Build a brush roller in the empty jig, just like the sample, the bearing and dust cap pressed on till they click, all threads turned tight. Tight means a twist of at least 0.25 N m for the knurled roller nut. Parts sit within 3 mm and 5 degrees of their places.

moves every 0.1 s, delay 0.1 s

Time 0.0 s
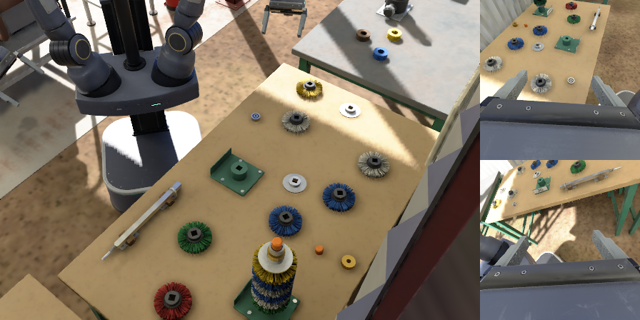C550 R348729506579556474451531418110e331668589 L537725569479553418406511531110e476668610

hold
B502499503
B507497512
B515494524
B524492537
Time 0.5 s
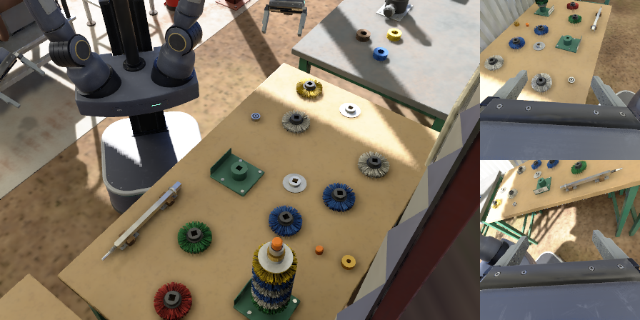C550 R350728504579556476453531417110e331668587 L538725571481553417405511529110e476668610

B531490548
L500500499 B538488559
R500500499 B542486566
B546485572
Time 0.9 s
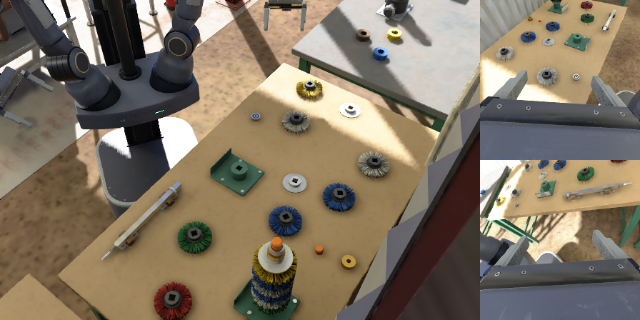C550 R365729483582556488465531411110e333668565 L540725577493553415402511515110e474668607

B550485578
B553484582
B553484582
B550485578
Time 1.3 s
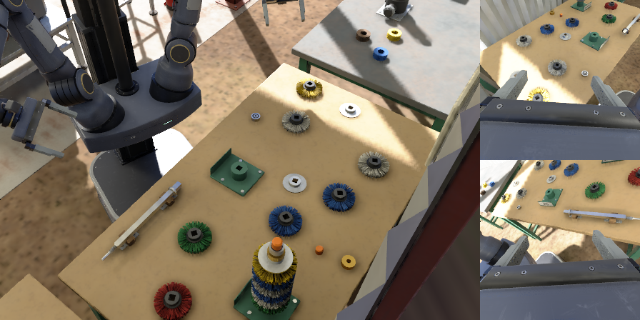C550 R392729456583556506486531406110e342668530 L542725587512553416401511492110e471668602

B549485576
B546486572
B541487565
B534489554
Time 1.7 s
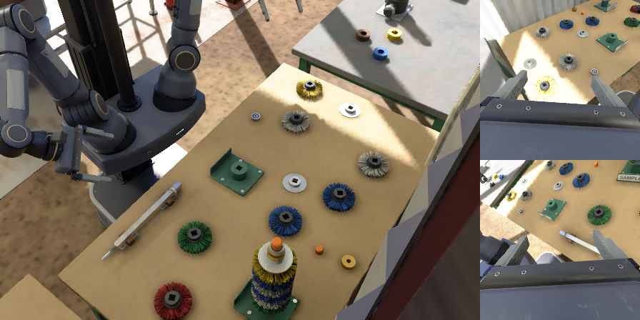C550 R423729437579556524507531405110e359668498 L542725597530553420405511471110e469668596

B528490544
B520493532
B512495520
hold
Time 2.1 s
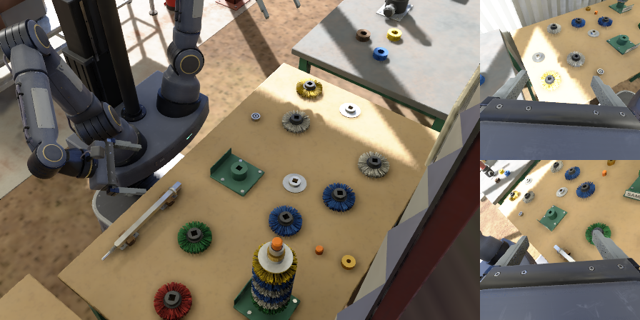C550 R442729430576556533518531407110e373668481 L541725602539553425409511461110e469668593

hold
hold
hold
hold
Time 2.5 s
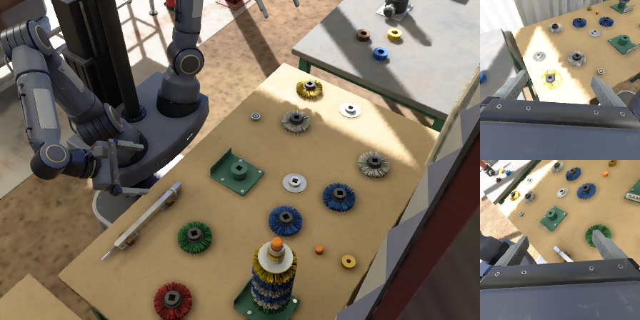C550 R443728430576556534518531407110e374668479 L541725603540553425409511460110e468668593

R499506501498497500460
R498513502497494501460
R497522503495490502460
R496529504492487502500
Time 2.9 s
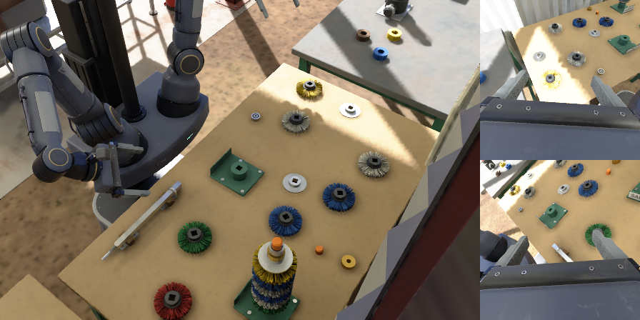C550 R442732430573558536523529407110e375668478 L541725603539553425409511460110e468668593

R496534505491485502500
R496536505491484502460
R495537505490483503460
R495536505490484503500
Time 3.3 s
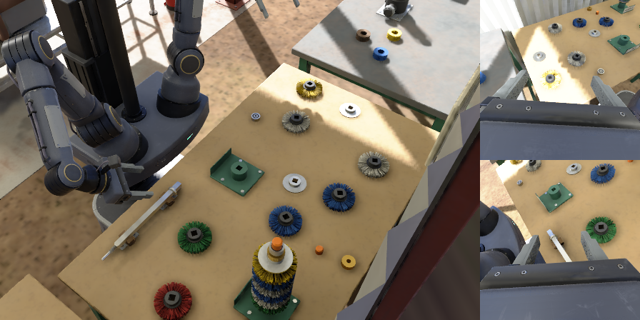C550 R441747432563564544543518412069e378669470 L541725603539553425409511460110e468668593

R495536505490484502500
R495537505490484502500
R495537504490483503500
R495536504490483503500
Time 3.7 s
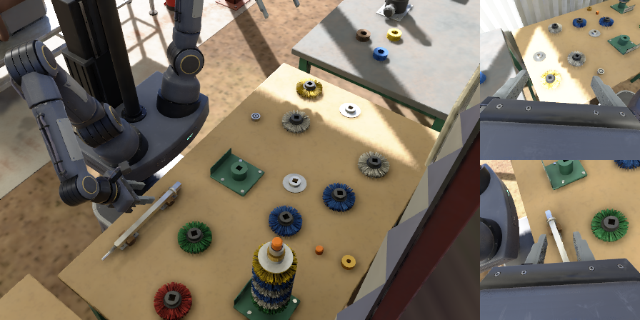C550 R439762434550573547562507422044e381671463 L541725603539553425409511460110e468668593

R496534504491485502500
R496531503492487502500
R496523502494490502500
R497515501495493501500
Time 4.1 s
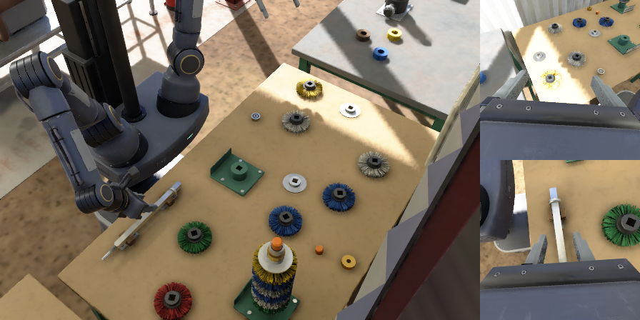C550 R438776436537580547577501437044e386673455 L541725603539553425409511460110e468668593

R498507501497496501500
hold
R499500500500500500500
hold
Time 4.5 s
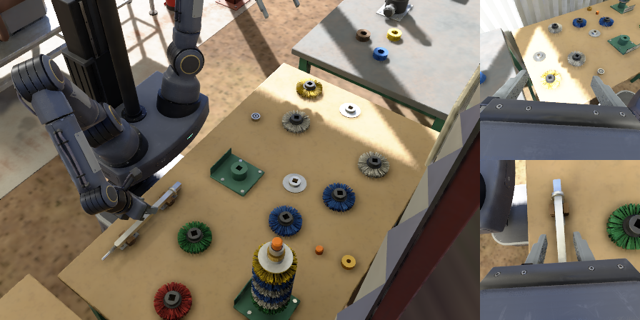C550 R437779436534582546580500441044e387674453 L541725603539553425409511460110e468668593

hold
R500508500
R500516500
R499520500
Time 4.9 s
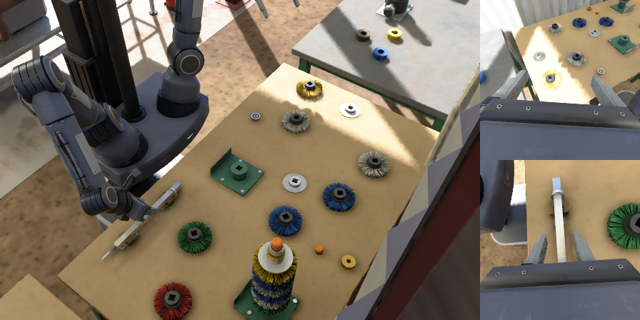C550 R437781436534582546580500441044e387674453 L541725603539553425409511460110e468668593

R499519500
R500517500
R500514500
R499508500
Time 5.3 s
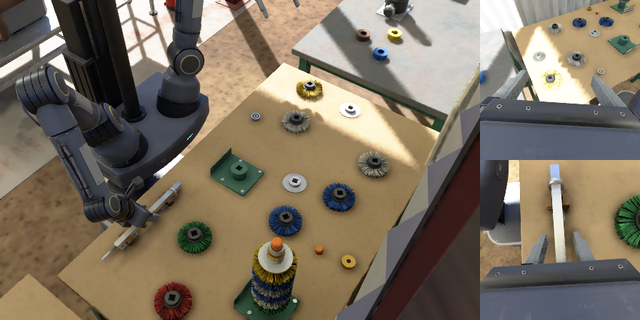C550 R437789436534582546580500440044e390677447 L541725603539553425409511460110e468668593

R499502500
hold
R499500500500500500460
R499500500500500500460
R500500500500500500460
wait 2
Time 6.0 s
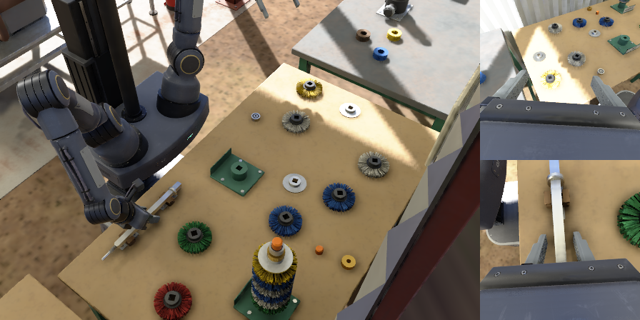C550 R437790436534582546580500440044e391678445 L541725603539553425409511460110e468668593

R499499500500500500470
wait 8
R499498500
hold
hold
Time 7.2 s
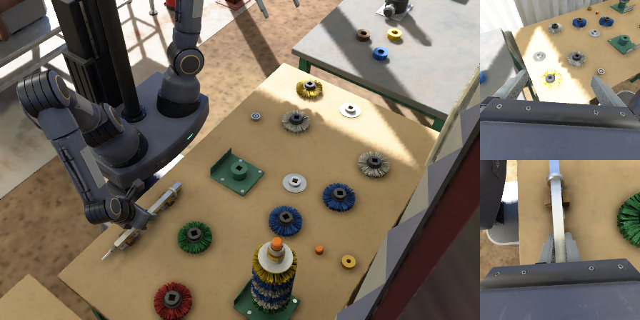C550 R437790436534582546580500440016e391678445 L541725603539553425409511460110e468668593

hold
R499488501
R500478501499499500500
R505469503495497499500
R510465506492494498500
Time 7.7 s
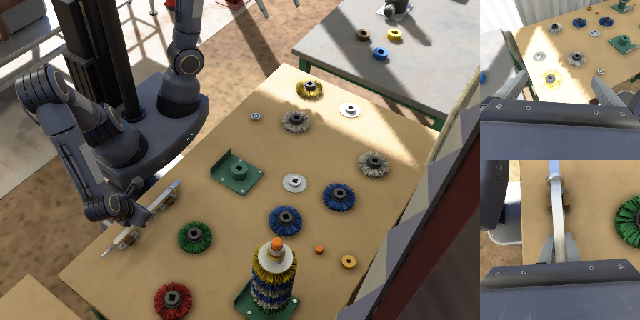C550 R437786436534582546580500441016e389676448 L541725603539553425409511460110e468668593

R514467509488491498500
R517474511486489497500
R519481511485489497500
R520483511484488497500
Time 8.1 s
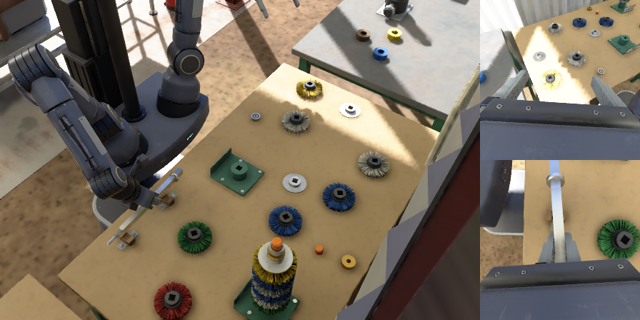C550 R442774439531588536587489451016e383671461 L541725603540553425409511460110e468668593

R520484511485488497500
R520483511485488496500
R520484511485489497500
R520484511484489497500
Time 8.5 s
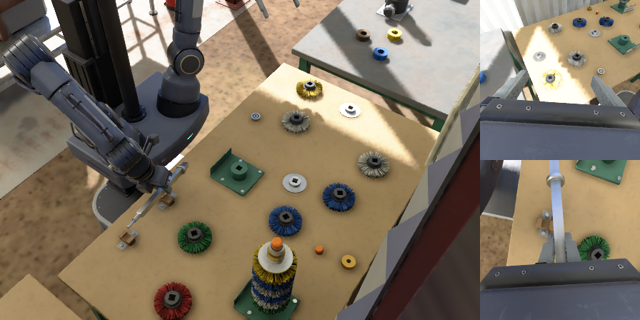C550 R451768444529593520593477471016e379670467 L541725603539553425409511460110e468668593

R521484511484489497500
R520484511485489497500
R522484511485488497500
R522485511484488497500
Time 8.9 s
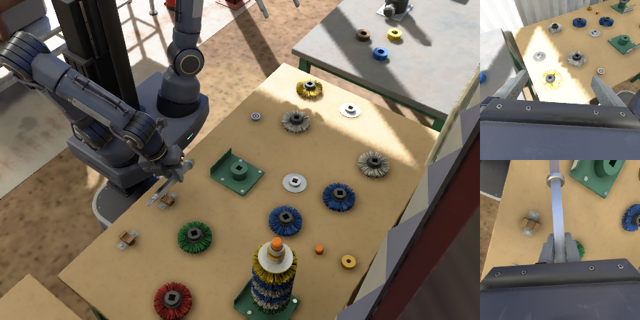C550 R460762448531595502595469492016e376670469 L541725603539553425409511460110e468668593

R522485511484488497500
R521486512484488497500
R522485513485488497500
R523486513485489497500
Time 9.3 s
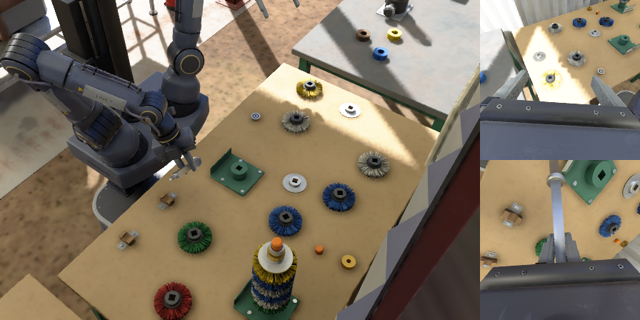C550 R469757453535593486593467516016e378670468 L541725603539553425409511460110e468668593

R523486513484489497500
R523486513484488497500
R522486513485488497500
R523487513484488497500
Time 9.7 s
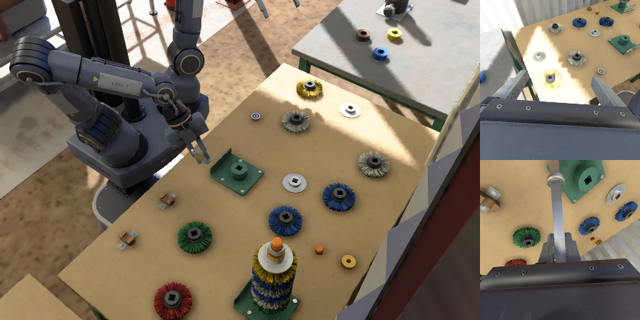C550 R479752458542586472587470538016e383670464 L541725603539553425409511460110e468668593

R523487513484489497500
R523487513484489497500
R523488513484488497500
R524488515484488497500
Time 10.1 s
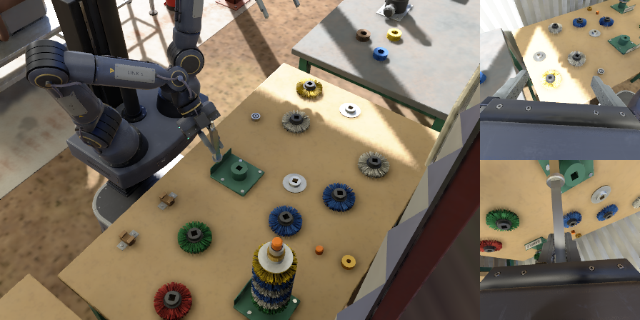C550 R489747463551577460578478558016e393670461 L541725603539553425409511460110e468668593

R524488515484488497500
R523489514485489497500
R521494513486490498500
R516499511489492498500
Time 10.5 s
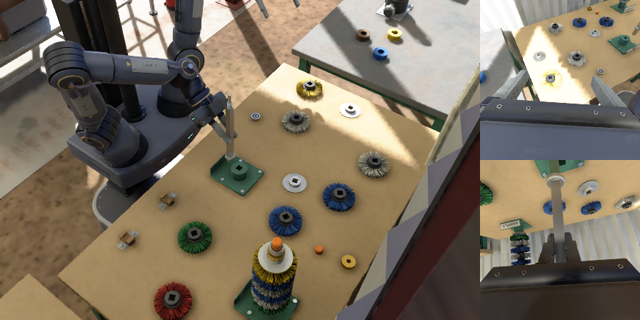C550 R500743469561564453566491574016e404670461 L541725603539553425409511460110e468668593

R510506507493495499500
R504511504496497499500
R500509501
hold
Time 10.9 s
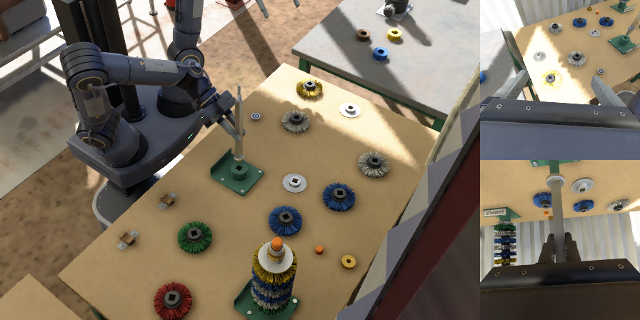C550 R505745473566558451560499580016e413671461 L541725603539553425409511460110e468668593

hold
hold
hold
R499499500
R499501501
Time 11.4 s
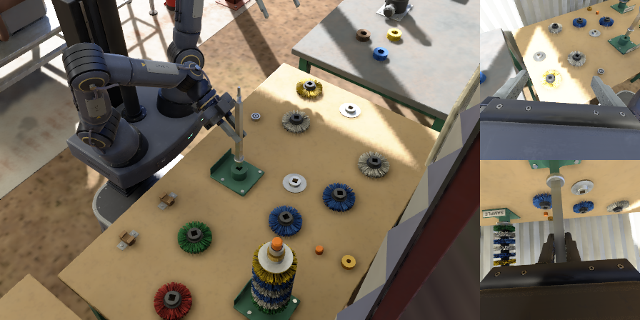C550 R505746473566558451560500580016e413671461 L541725603539553425409511460110e468668593

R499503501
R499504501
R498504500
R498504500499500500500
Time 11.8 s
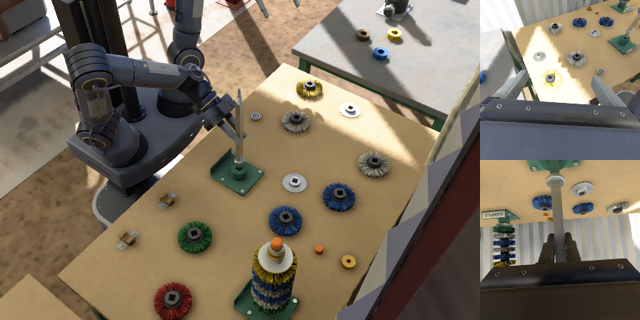C550 R505748473566558451560500580016e415672461 L541725603539553425409511460110e468668593

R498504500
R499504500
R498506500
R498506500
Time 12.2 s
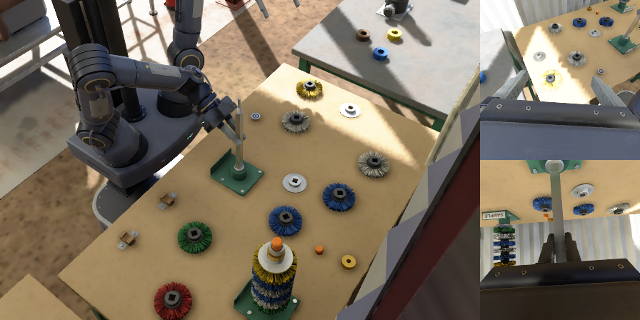C550 R505750473566557451560500580016e417672461 L541725603539553425409511460110e468668593

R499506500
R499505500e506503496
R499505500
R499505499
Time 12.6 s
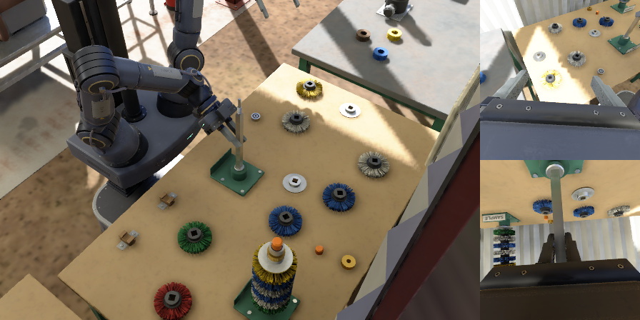C550 R505753473566557451560500580016e419673460 L541725603539553425409511460110e468668593

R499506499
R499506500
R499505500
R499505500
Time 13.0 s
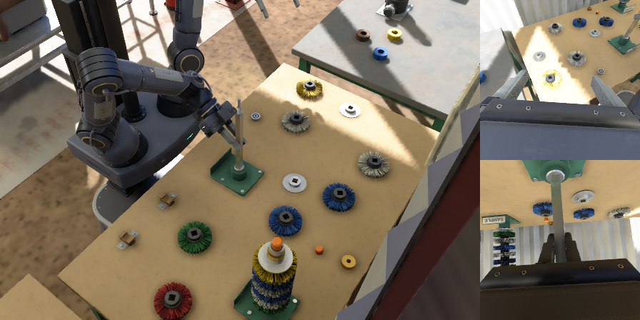C550 R505755473566557451560500580016e421674460 L541725603539553425409511460110e468668593

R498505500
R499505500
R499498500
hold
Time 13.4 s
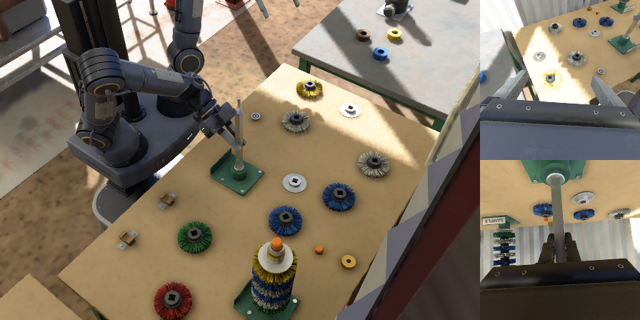C550 R505756473566557451560500580016e422674460 L541725603539553425409511460110e468668593

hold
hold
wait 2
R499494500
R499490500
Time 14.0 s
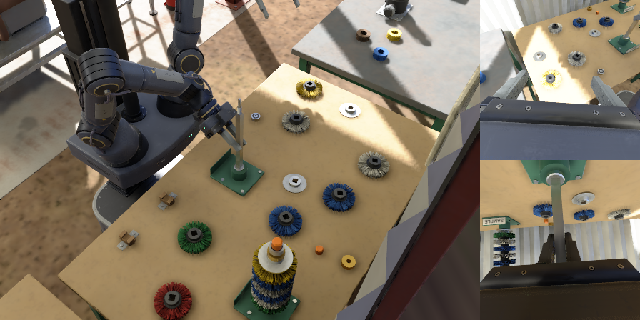C550 R505756473565557451560500580016e422674460 L541725603539553425409511460110e468668593

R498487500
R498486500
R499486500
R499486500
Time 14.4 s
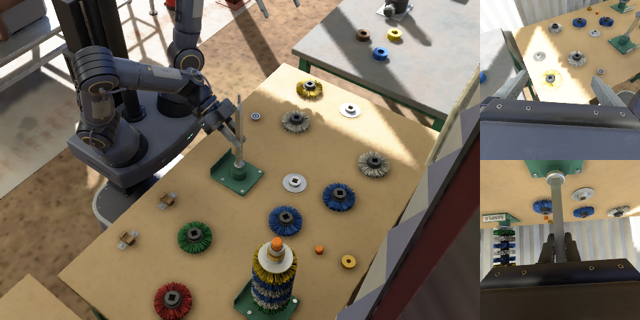C550 R505752473565557451560500580016e418673460 L541725603539553425409511460110e468668593

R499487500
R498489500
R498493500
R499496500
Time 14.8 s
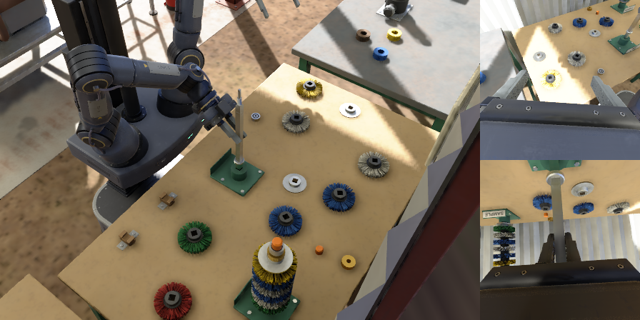C550 R505747473565557451560500580016e415672460 L541725603539553425409511460110e468668593

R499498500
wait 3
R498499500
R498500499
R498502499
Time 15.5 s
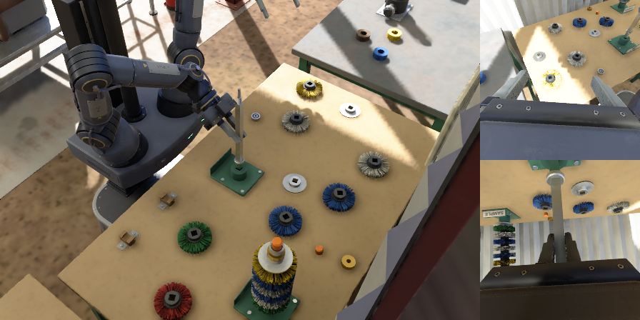C550 R505747473566557451560500580016e415672460 L541725603539553425409511460110e468668593

R498503499
R499504500
R499504500
R498504500
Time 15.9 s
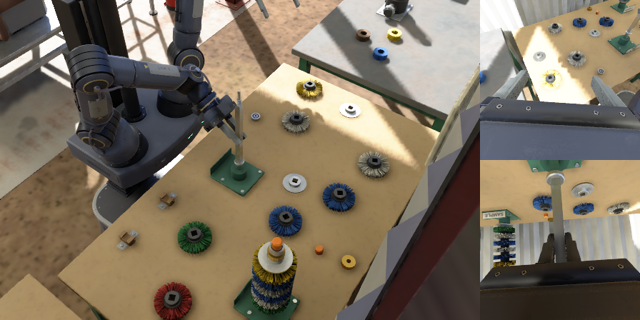C550 R505749473566557451560500580016e416672460 L541725603539553425409511460110e468668593

R498504500
R498504500
R499504499
R499503499
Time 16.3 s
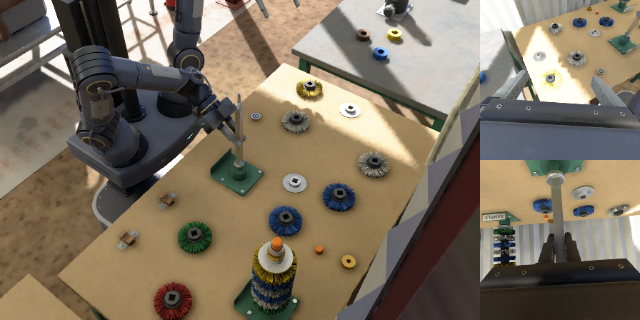C550 R505752473566557451560500580016e418673460 L541725603539553425409511460110e468668593

R498503500
R498503500
R498504500
R498504500
